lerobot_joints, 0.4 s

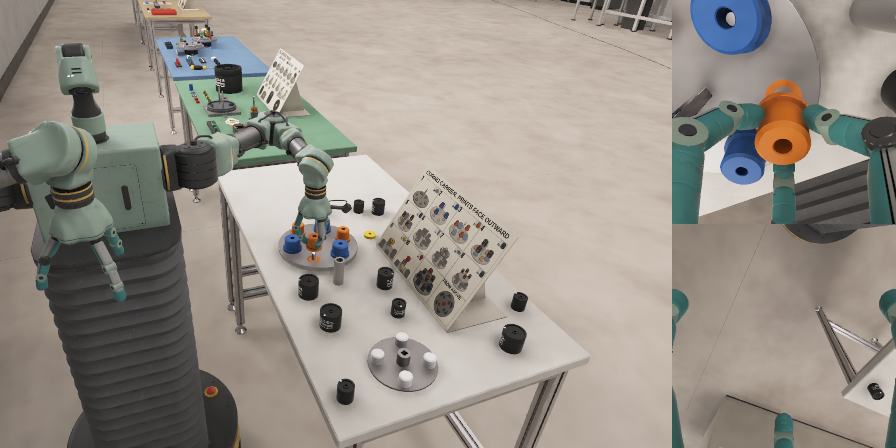R joints 109 15 -75 104 -113 130 138, 384 -10 321, 0 0 -100, 0 100 0, 142, tips 0 -82 147, 71 41 147, -71 41 147. L joints 94 139 -97 135 -130 107 -35, 61 528 88, 0 1 -100, 100 6 0, 33, tips 0 24 146, 22 -12 146, -21 -12 146. Torso joints 382. Base. Camera 1179 107 866, -79 34 -52, 37 93 5
{"right_j1.pos": 109.4, "right_j2.pos": 14.7, "right_j3.pos": -75.4, "right_j4.pos": 104.5, "right_j5.pos": -113.0, "right_j6.pos": 129.5, "right_j7.pos": 138.5, "right_grip.pos": 100, "right_thumb_x.pos": 0.0, "right_thumb_y.pos": -81.8, "right_thumb_z.pos": 146.7, "right_index_x.pos": 70.8, "right_index_y.pos": 40.8, "right_index_z.pos": 146.7, "right_middle_x.pos": -70.7, "right_middle_y.pos": 40.8, "right_middle_z.pos": 146.7, "left_j1.pos": 93.7, "left_j2.pos": 139.5, "left_j3.pos": -97.4, "left_j4.pos": 135.5, "left_j5.pos": -130.1, "left_j6.pos": 107.0, "left_j7.pos": -34.6, "left_grip.pos": 23, "left_thumb_x.pos": 0.0, "left_thumb_y.pos": 24.0, "left_thumb_z.pos": 146.5, "left_index_x.pos": 21.6, "left_index_y.pos": -12.5, "left_index_z.pos": 146.2, "left_middle_x.pos": -21.2, "left_middle_y.pos": -12.3, "left_middle_z.pos": 146.1, "t1.pos": 382.1, "forward.pos": 0.0, "left.pos": 0.0, "turn_left.pos": 0.0}

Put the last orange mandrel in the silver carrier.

{"right_j1.pos": 109.3, "right_j2.pos": 14.7, "right_j3.pos": -75.5, "right_j4.pos": 104.5, "right_j5.pos": -113.0, "right_j6.pos": 129.5, "right_j7.pos": 138.5, "right_grip.pos": 100, "right_thumb_x.pos": 0.0, "right_thumb_y.pos": -81.8, "right_thumb_z.pos": 146.7, "right_index_x.pos": 70.7, "right_index_y.pos": 40.7, "right_index_z.pos": 146.8, "right_middle_x.pos": -70.7, "right_middle_y.pos": 40.7, "right_middle_z.pos": 146.8, "left_j1.pos": 97.1, "left_j2.pos": 139.9, "left_j3.pos": -105.9, "left_j4.pos": 134.7, "left_j5.pos": -134.6, "left_j6.pos": 103.0, "left_j7.pos": -32.8, "left_grip.pos": 12, "left_thumb_x.pos": 1.0, "left_thumb_y.pos": 10.9, "left_thumb_z.pos": 140.9, "left_index_x.pos": 5.8, "left_index_y.pos": -2.0, "left_index_z.pos": 138.5, "left_middle_x.pos": -7.8, "left_middle_y.pos": -4.0, "left_middle_z.pos": 140.1, "t1.pos": 382.2, "forward.pos": 0.0, "left.pos": 0.0, "turn_left.pos": 0.0}
